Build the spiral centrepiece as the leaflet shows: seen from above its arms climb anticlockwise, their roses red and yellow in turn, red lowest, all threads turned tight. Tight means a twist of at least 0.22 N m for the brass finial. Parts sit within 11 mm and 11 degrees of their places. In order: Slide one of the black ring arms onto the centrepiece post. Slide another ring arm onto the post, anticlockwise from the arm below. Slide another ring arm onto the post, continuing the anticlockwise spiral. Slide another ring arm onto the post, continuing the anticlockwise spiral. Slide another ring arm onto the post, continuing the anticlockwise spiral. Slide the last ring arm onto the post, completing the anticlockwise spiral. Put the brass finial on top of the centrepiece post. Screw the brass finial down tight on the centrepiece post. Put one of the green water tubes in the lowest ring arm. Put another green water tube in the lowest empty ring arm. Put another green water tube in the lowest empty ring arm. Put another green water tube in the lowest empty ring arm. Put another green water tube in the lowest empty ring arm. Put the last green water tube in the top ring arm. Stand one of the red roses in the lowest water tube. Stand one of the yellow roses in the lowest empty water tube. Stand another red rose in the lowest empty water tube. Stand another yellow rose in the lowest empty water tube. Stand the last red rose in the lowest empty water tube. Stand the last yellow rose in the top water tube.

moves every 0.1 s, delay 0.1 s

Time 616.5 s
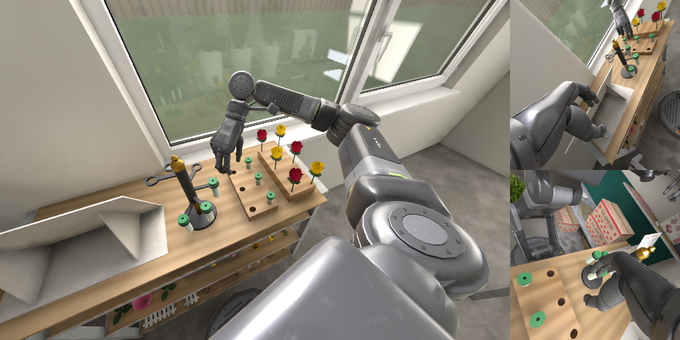C547 R485597347500600500451500413046t515517624i524577625m506578625r490540566l479539560e563562345 L393548252500600500484500401047t515484624i524423625m506422625r490460566l479461559e378546168 E465547

R543526529500506500500e532505488
R535532523500505499500
R527535518500503499500l501500500
R514531510
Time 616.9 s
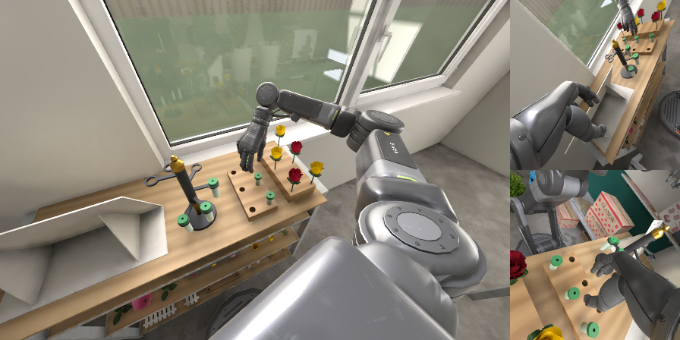C547 R501609358500600500444500417046t515516625i524577625m506578625r490540566l478539560e575564341 L393548252500600500484500401047t515484624i524423625m506422625r490460566l479461559e377546168 E465547

R505522504500501500500
R500511500
hold
hold
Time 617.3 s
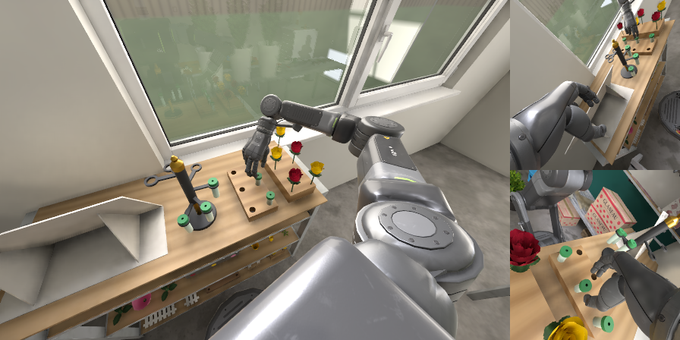C547 R504617359500600499443500418046t515516625i524577625m506578625r490540566l479539560e577567339 L393548252500600500484500401047t515484624i524423625m506422625r490460566l479461559e378546168 E465547

hold
R500502499
R500506499
R501512498
R501515499t500503500i500498500m500497500
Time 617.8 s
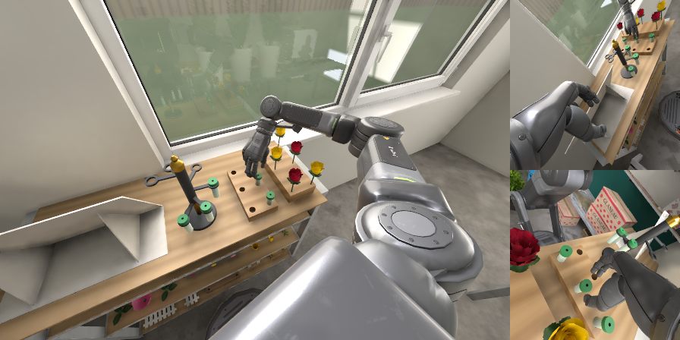C547 R503618359500600500443500418046t515516625i524577625m506578625r490540566l479539560e577567339 L393548252500600500484500401047t515484624i524423625m506422625r490460566l479461559e378546168 E465547

R501514499t500505500i500495500m500495500
R500510499t500505500m500495500
Rt500505500i500496500m500495500
R500501500t500504500i500496500m500495500
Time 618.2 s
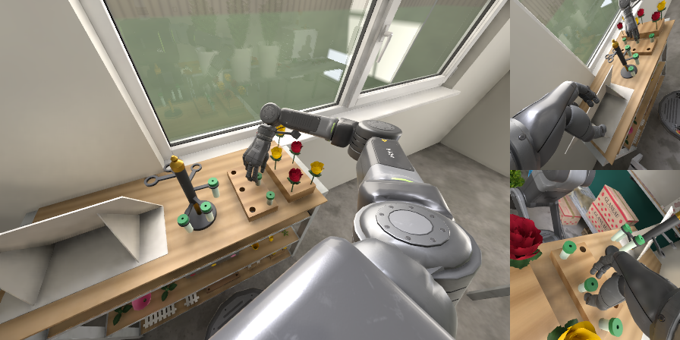C547 R504623359500600500443500418038t515520625i524573625m506573625r490540566l479539560e577569339 L393548252500600500484500401047t515484624i524423625m506422625r490460566l479461559e378546168 E465547

Rt500504500i500496500m500495500
Rt500505500i500496500m500495500
Rt500505500i500496500m500495500
Rt500505500i500496500m500495500
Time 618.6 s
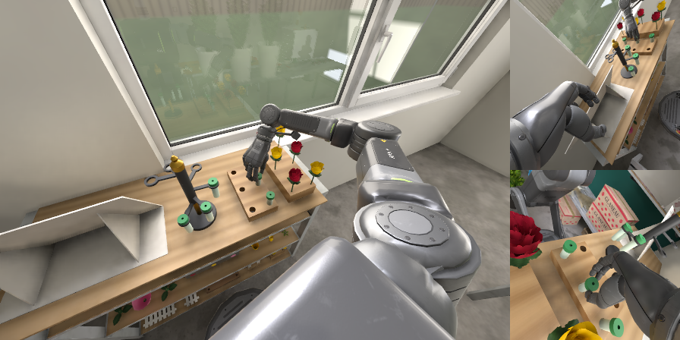C547 R504624359500600500443500418028t515525625i524569625m506568625r490540566l479539560e577569339 L393548252500600500484500401047t515484624i524423625m506422625r490460566l479461559e378546168 E465547

Rt500500499i500496500m501500500
Ri500496500
Rt500503499i499500500m500498499
Rt500508499i499499500m500495499r500500499l500500499
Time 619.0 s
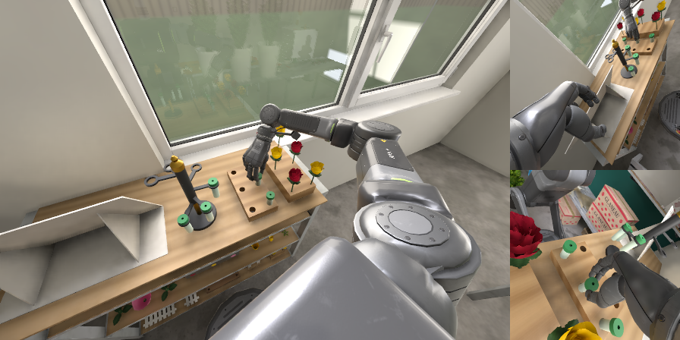C547 R503624359500600500443500418025t515526624i524565625m507566626r490540566l479539560e577569339 L393548252500600500484500401047t515484624i524423625m506422625r490460566l479461559e378546168 E465547

Rt501510499r500500497l500500497
R501498500t500508499i500498499
R501493500i500497499r500500497
R500486499m499495498r500500497l501500498
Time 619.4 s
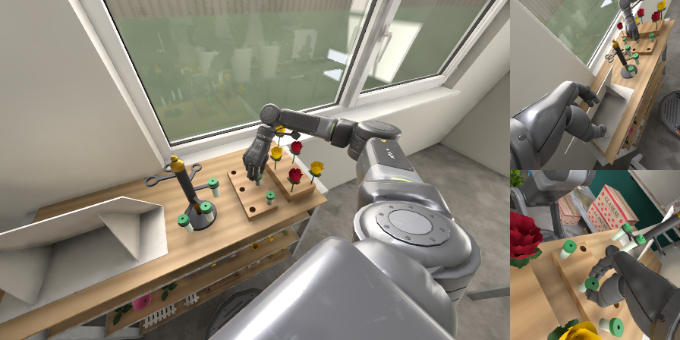C547 R504624359500600500443500418023t515528625i524566626m507566626r490540564l479539557e577569339 L393548252500600500484500401047t515484624i524423625m506422625r490460566l479461559e378546168 E465547

R500477499l501501498
R500470500r500500497l500501498e502488501
R498463500r500501498l500501498e499485503
R495458499500502500500t500508498
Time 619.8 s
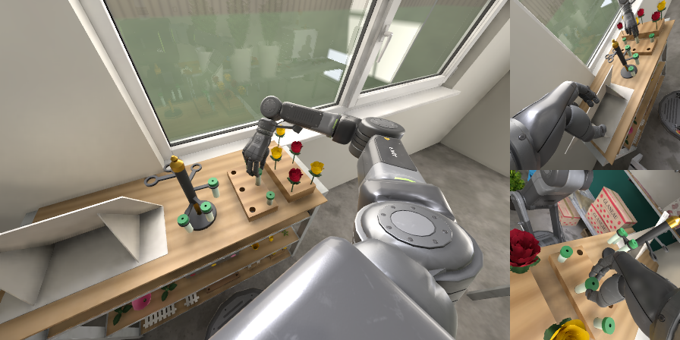C547 R504616359500600500443500418023t515528625i524565625m506565626r491540561l479540555e577566339 L393548252500600500484500401047t515484624i524423625m506422625r490460566l479461559e378546168 E465547

R487455496500504500500r499501498l500501498
R479453494500506500500m500495498
R469455492500508500500i499497499r499501498
R463461490500511500500
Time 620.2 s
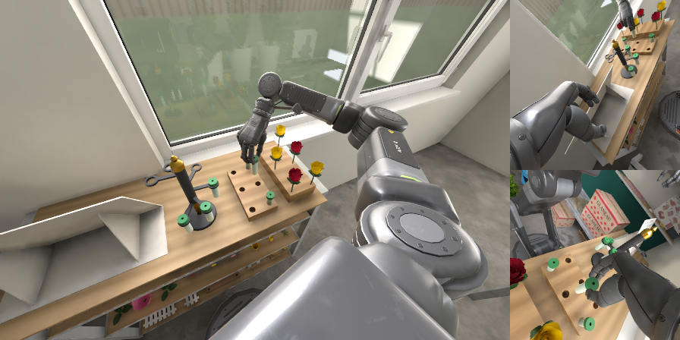C547 R499598358500600500439500421022t515528625i524565625m506565626r490541558l479541553e575561341 L393548252500600500484500401047t515484624i524423625m506422625r490460566l479461559e377546168 E465547

R458467489500513500500r500501499l500500499
R455472488500513500500r500502499e473486509
R453476488500514500500t500509498
R451478488500515500500
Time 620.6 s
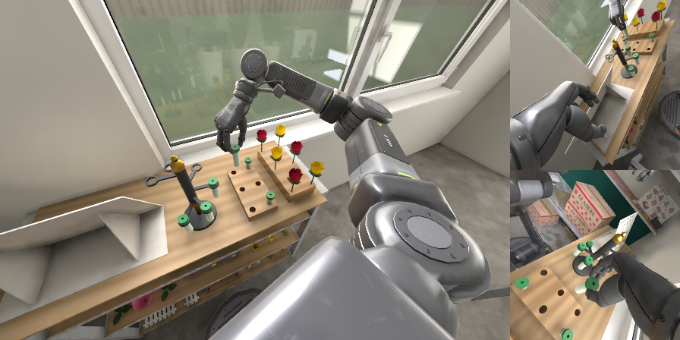C547 R482584353500600500427500432022t515528625i523565625m506565626r490542557l478541552e565557345 L393548252500600500484500401047t515484624i524423625m506422625r490460566l479461559e378546168 E465547

R452482488500515501500t499509498m500494498l500501499
R453483488500514501500
R460489489500512501500
R468495491500510500500
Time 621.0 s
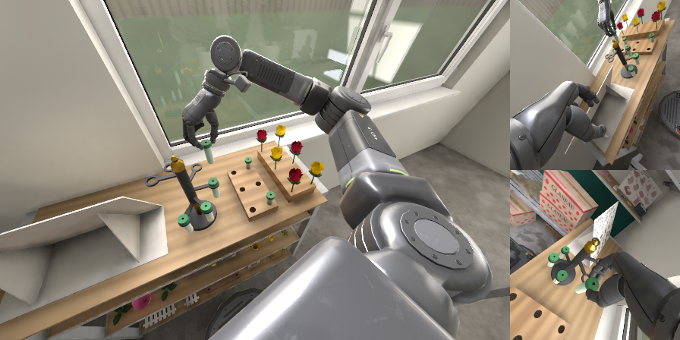C547 R462576349501600499414500448022t515528625i523565625m506565626r490543557l478542551e552552347 L393548252500600500484500401047t515484624i524423625m506422625r490460566l479461559e378546168 E465547

R481503495501506500500
R492507498501503501500
R500506499500501501500
R502502500
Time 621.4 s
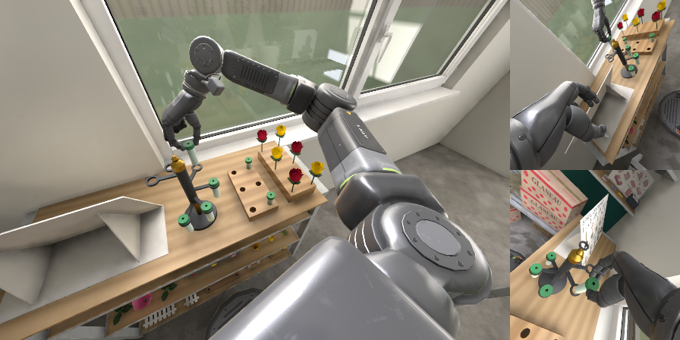C547 R453576346501600500410501457022t515528625i523565625m506565626r490543557l478542551e545552348 L393548252500600500484500401047t515484624i524423625m506422625r490460566l479461559e378546168 E465547

hold
hold
hold
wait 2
R503499500
